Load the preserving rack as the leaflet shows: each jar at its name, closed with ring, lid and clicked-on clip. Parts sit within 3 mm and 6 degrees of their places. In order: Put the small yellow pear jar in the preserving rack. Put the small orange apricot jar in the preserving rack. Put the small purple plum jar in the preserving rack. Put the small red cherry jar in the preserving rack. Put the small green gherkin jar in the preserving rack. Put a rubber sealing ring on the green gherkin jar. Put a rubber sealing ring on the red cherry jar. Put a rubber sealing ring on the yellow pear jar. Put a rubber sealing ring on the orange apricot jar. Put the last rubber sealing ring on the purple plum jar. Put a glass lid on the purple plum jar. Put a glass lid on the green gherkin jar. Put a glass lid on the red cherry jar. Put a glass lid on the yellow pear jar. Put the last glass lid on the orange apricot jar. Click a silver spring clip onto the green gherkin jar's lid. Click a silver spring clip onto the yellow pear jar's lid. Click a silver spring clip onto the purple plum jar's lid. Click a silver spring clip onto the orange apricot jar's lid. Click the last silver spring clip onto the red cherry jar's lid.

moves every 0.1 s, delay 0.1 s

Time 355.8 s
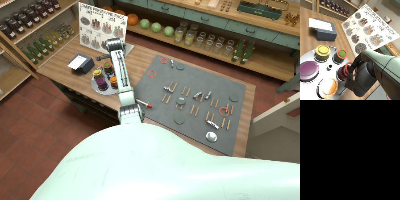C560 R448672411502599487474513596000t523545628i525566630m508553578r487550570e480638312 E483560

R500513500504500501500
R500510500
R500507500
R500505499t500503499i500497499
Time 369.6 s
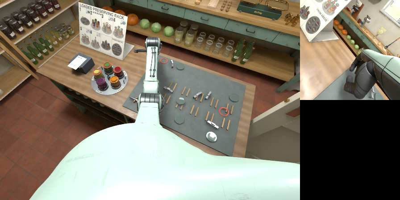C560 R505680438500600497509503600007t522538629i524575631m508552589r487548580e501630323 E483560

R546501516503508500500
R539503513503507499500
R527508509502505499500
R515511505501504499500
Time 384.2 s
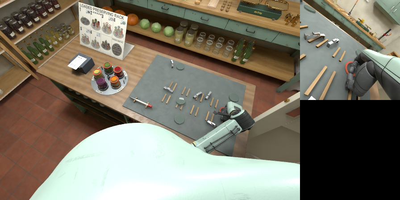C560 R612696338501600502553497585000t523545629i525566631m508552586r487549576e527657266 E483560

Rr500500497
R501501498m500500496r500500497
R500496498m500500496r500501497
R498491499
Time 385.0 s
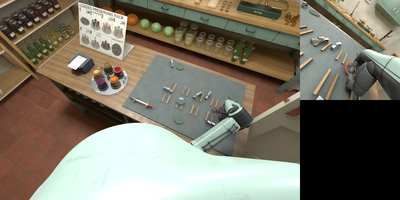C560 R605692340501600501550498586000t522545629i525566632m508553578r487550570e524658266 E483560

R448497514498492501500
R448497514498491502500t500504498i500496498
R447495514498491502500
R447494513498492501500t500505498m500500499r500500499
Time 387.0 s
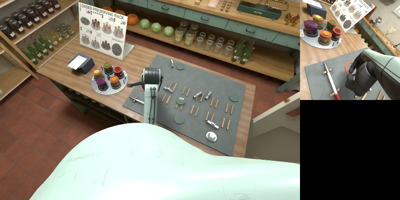C560 R492673369500599486491514599000t522545629i525566631m508553578r487551569e497659276 E483560

R447491514498492501500
R447492514498492502500
R448493514498492502500
R448494514499492502500
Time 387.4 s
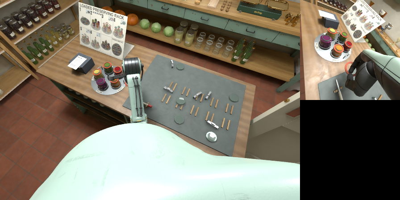C560 R469669375501598483479517596000t522545629i525566631m508553578r487551569e490655286 E483560

R447495514499492502500
R447497514499492501500
R449499513499492501500
R453501513499492502500
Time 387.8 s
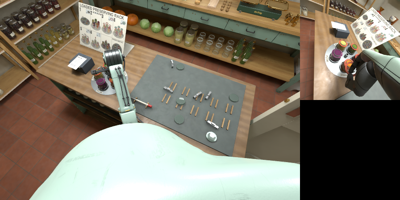C560 R445667381503598480467520592000t522545629i525566631m508553578r487551569e481650296 E483560

R458504511499493502500
R465508510499495501500
R477513507500496501500
R488515504500497501500
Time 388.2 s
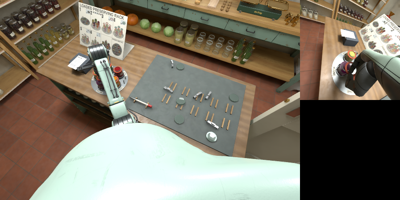C560 R427669385504597478457522588000t522545629i525566631m508553578r487551569e473644303 E483560

R497511501
hold
R501500500501500501500t500504498
Rt500503499i501497498m500500501r500499501
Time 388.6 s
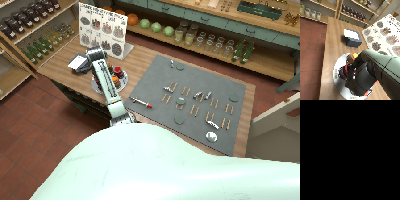C560 R424673386504597477455522586000t522545629i525566631m508553578r487551569e472644303 E483560

R500502501m500500502r500499502
R501506502498500502500m500500503r500499503
R501510503497500503500t500503498
R500510502498500502500
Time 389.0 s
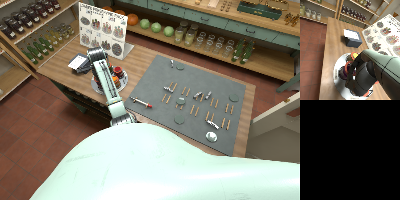C560 R424674386503597477454522586000t522545629i525566631m508553580r487550571e473644303 E483560

R500509501
R500507499
R500505498t500503499i500498499
Rt500501500i500499500
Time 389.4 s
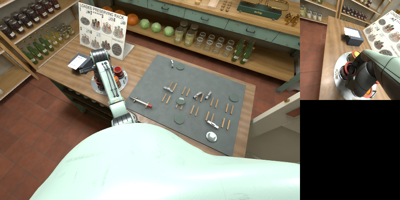C560 R424678387501597475454523586000t522545629i525566631m508553581r487550572e473644303 E483560

Rt500499500i500501500
R501502500
Rt500498500i500502500
Rt500498500
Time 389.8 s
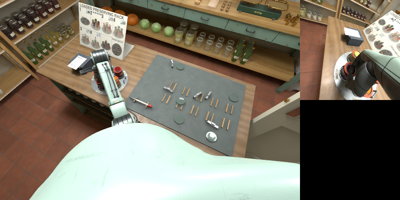C560 R424678387501597475454522586000t522545629i525566631m508553581r487550572e473644302 E483560

Rt500496500i499505501
Rt500496500i499508501m500500502r500499502
Ri498509500m500499505r500499505
Ri498508500m500499506r500499505
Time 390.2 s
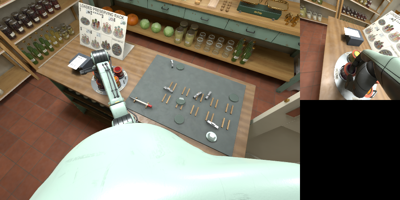C560 R424678387501597475454522586001t522541629i525568630m508553582r487550573e473644302 E483560

Ri499506501m500500503r500499504
Ri499505501m500500503r500500503
Rr500500502
Ri499503502m500500502
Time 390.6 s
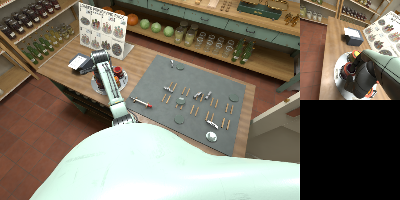C560 R424678387501597476454522586005t522539629i524574630m508552588r487549579e473644302 E483560

R500501500i499502502m500500501
Ri499501502
Rt501501499m500500501
Ri500500501
hold
R500500500i500499501
R500492500
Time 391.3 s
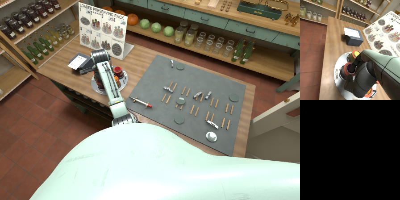C560 R424678387501597475454522586004t522540628i524575631m508552590r487549580e473644302 E483560

R500484500
R500479500i500499499
R500481500i500499499
R500489500
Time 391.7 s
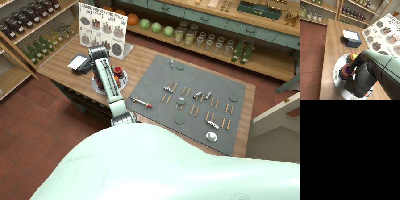C560 R424671387501597475454522586003t522540628i524574631m508552590r487549580e473643304 E483560

hold
hold
hold
Rt500496506i499505507m500500505
Rt500482516i500520517m499505524
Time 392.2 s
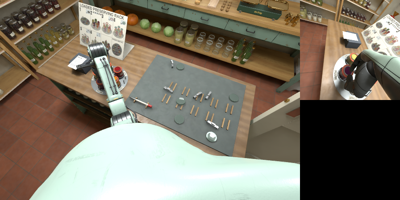C560 R424669387501597475454523586003t522540628i524574631m508552590r487549580e472642305 E483560

Rt500464520i502538518m497530549
Rt499456513i506542510m499564552
Ri506530501m499566533
Rt497482499i505513499m503539510
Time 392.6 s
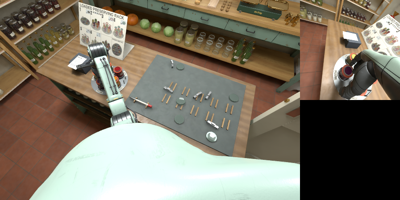C560 R424669387501597475454523586087t522500649i527617651m505595647r487549580e472642305 E483560

Rt498491498i503504499m502518500
Rm502507500
hold
hold
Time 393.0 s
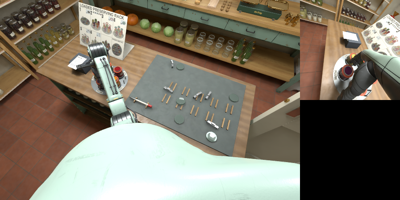C560 R424669387501597475454523586115t520487647i530623650m508625650r487549580e472642305 E483560

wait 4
R508495499500502500500t500509502i500497500m500497500
R518490498500504500500t500513502i500493500m500493500
R532492497501506499500t500515501i500491500m500490500
R544497496501508499500t500512500i500493499m500489500
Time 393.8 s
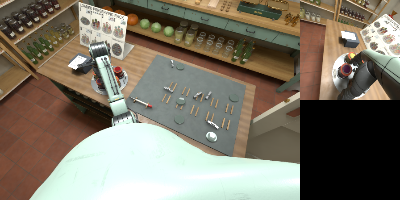C560 R428667386500597475457522587108t520494649i530618651m508623650r487549580e474643304 E483560

R551500496501509499500t500510500i500493499m500489500
R553500496501510498500t500505500i500492500m500489500
R553501495501510498500t500505500i500491500m500490500
R553502495501509498500t500506500i500501500m500499500r500500499
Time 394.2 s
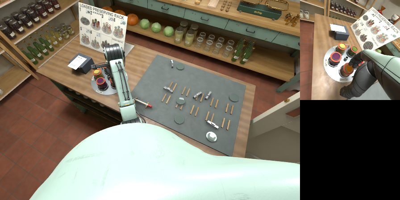C560 R448666385498598478469521593082t520507649i530608650m508609650r487549580e483648299 E483560

R554503495501509498500t499500500i500501500m500499500r500499500
R554503495501509498500t500501500i500499500m500498500
R554503496501510498500r500500501
R553503496501510498500
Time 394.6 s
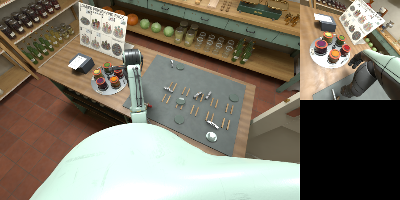C560 R472667382497598480483519597076t519510649i530606650m508605650r487548579e491652293 E483560

R553504495501509498500t500501500i500501500
R553504495501509498500t500505500i500499500m500497500r500500498
R553504496501510498500t499500500m500499500r500500499
R553504496502510498500t500502500i500499500m500499500
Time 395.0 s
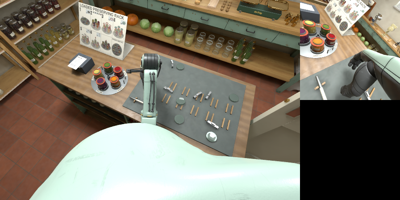C560 R495669380496598483498517598072t520512649i530604650m508602650r487548580e499654289 E483560

R553504495502509498500t500497500i500499500m500501500r500500501
R552504495501509498500t500498500
R553504495501510498500
R553505495502510498500
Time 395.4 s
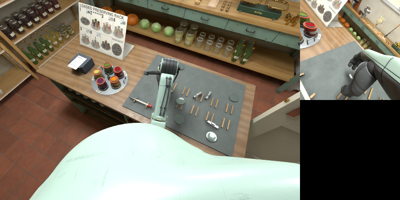C560 R519671379495599486512515598071t519511649i530603650m508601650r487548579e505655286 E483560

R553505495502510498500
R553504496501510498500
R552504496501509498500
R552504496502509498500
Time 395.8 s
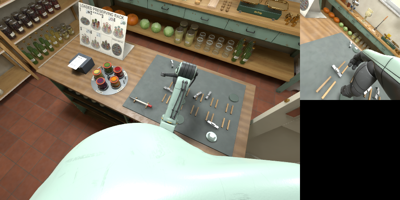C560 R542673376495599489527512595072t519511649i530602650m508601650r487548580e512655284 E483560

R553504495502510498500
R553504495501510498500
R552504496502510498500
R552503496502509498500
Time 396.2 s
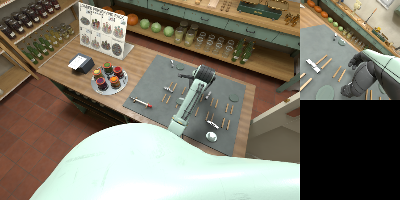C560 R566675374495599491541510591072t519511649i530602650m508601650r487548580e520653285 E483560

R553503495502509498500
R553503495502510497500
R553502496502510497500
R552502496501510498500
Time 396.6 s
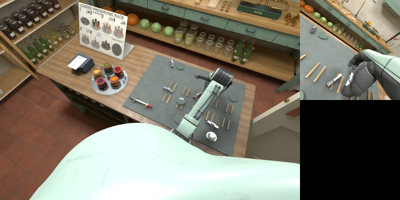C560 R589676372496600494554507584072t519511649i530602650m508601650r487548580e528650286 E483560

R552501496502510498500
R553501496502510498500
R553501496502510498500
R551500496502509497500
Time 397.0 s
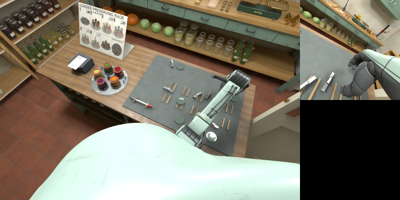C560 R612677370497600497566504575072t519511649i530602650m508601650r487548580e539644289 E483560

R546501496502508497500
R540503497502507498500
R527508499501506499500
R514511500501504499500
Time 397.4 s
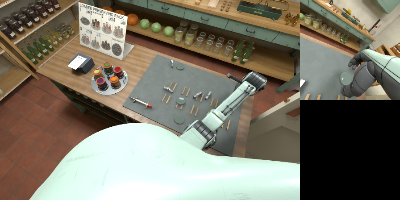C560 R633678368499600499575501566072t519511649i530602650m508601650r487548580e549637291 E483560

R505508501
hold
R499499500500500499500
hold
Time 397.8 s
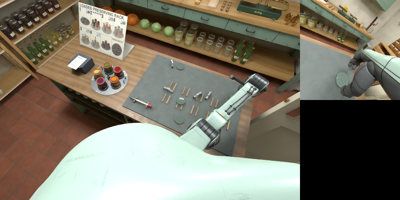C560 R637681368499600500577501564072t519511649i530602650m508601650r487548580e551635292 E483560

R499501500t500501500m500498500
R499507501t500503500i501497500m500497500
R499514501
R499519500t500501500i500501500m500499500
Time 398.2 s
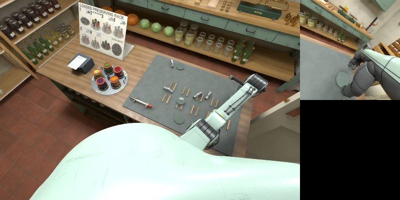C560 R637682368500600500577500564070t519512649i530602650m508600650r487548580e550636292 E483560

R499520500t500505500i500499500m500497500r500500499
R499516500t500501500m501500500r500500501
R499510500t500502500i500499500m500499500r499500500
R499505500500500499500t500498500i500499500m500501500r500500501
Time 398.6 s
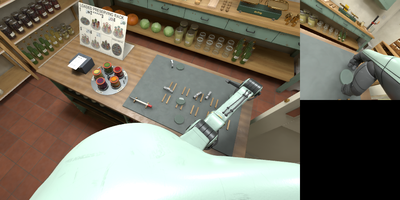C560 R637690368500600500577500564064t519515649i531600650m508598650r487548579e550636291 E483560

hold
R500502500m500501500
Rt500501500i500499500m500498500
Rt500504500i500496500m500495500
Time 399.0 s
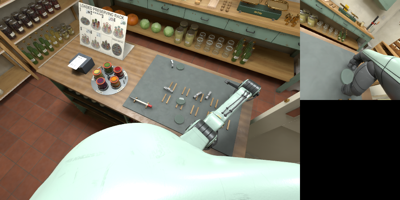C560 R637691369500600500577500564065t519515649i531599650m508598650r487548580e550636291 E483560

Ri500495500
Rm500495500
Rt500504500i500495500m500495500
Rt500504500i500494500m500495500
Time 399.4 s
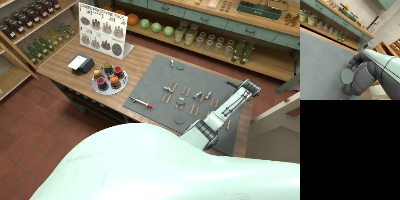C560 R637691369500600500577500564059t519516649i531595650m508593650r487548580e550636291 E483560

Rt500505500m500495500
Rt500500499i500494500m500499500
Ri500494500
Ri500493500
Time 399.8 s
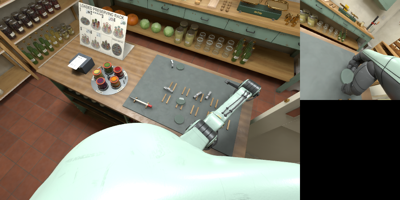C560 R637691369500600500577500564054t520517649i531590650m508589650r487548580e550636291 E483560

Ri500493499
Rt500504500i499497499m500499499r500500499
Rt501509500i499496499m500497499r500500498
Rt501514500i499495499m500495499r500500496
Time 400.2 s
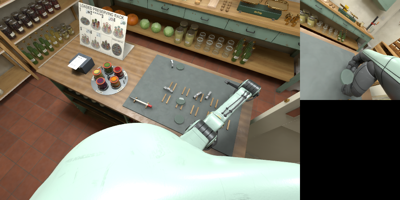C560 R637691369501600500577499564054t519515648i531587650m508589650r487548580e549637291 E483560

Rt501514499i499493499m500495499
Ri499492499m500494499r500500496
Rr500500497
Rr500500497
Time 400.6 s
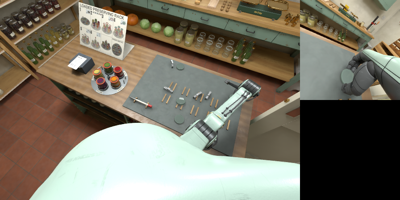C560 R637691369500600500577500564051t519518649i531587650m508588649r487548576e550637291 E483560

Rr500500497
R499501499
R498493500500499500500r500501497
R495484500500498500500
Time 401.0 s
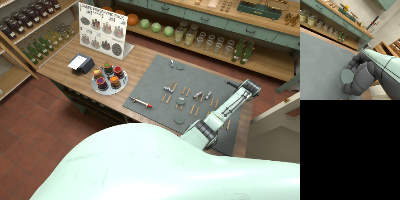C560 R637691368501600500577500564051t519518649i531587650m508588650r487548572e549637291 E483560

R486477502500496500500t501513499r500501497
R475478503500494500500
R465483504499493501500r500501498
R457489505499492501500
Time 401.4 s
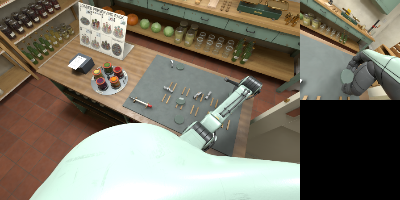C560 R631683369501600501573499568051t519517649i531587650m508587650r487550569e546639290 E483560

R452494505500491501500r500502499
R447497506500491501500
R446498506499491501500
R446499506499490501500
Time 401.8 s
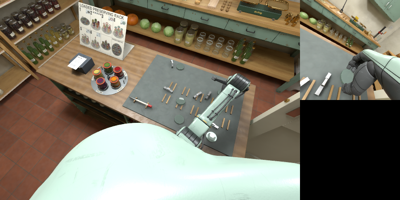C560 R610680371501600500564499577051t519517649i531587650m508587650r487552567e535647287 E483560

R445499506500490501500
R445498506500490501500
R445497506500490501500
R445496507499490501500
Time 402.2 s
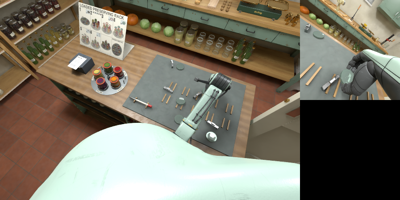C560 R587679374501600500553499585051t519517649i531587650m508587650r487552567e524653283 E483560

R446496507499490501500
R446496506500490501500
R446495506500490501500
R445494506500490501500
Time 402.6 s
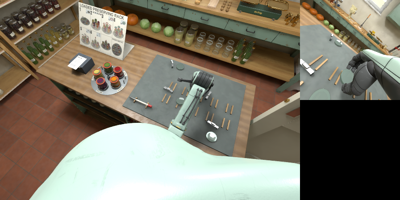C560 R563677376501600500540500592051t519517649i531587650m508587650r487552567e515656280 E483560

R446494506500491501500
R446495506499491502500
R446493507499490502500
R446493506500490501500
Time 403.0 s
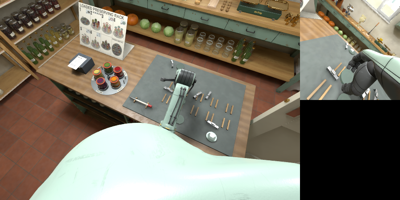C560 R540675379500600500526500596051t519517649i531587650m508587650r487552567e508658278 E483560

R446493506500490501500
R446494506500490501500
R447493506500491501500
R447494506500491501500
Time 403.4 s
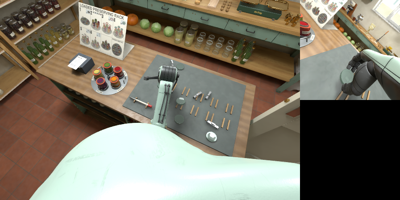C560 R516672382500600500512500599051t519517649i531587650m508587650r487552567e503658279 E483560

R447494506500490501500
R447494506500490501500
R447493506500490501500
R446493506500490501500
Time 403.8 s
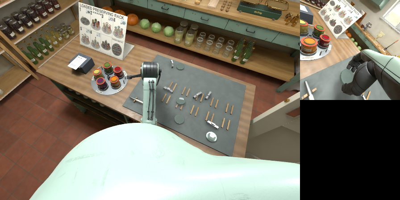C560 R492669384500600499497501600051t519517649i531587650m508587650r487552567e497657282 E483560

R446495506500491501500
R447495506500491501500
R447495506500490501500
R447495506500490501500
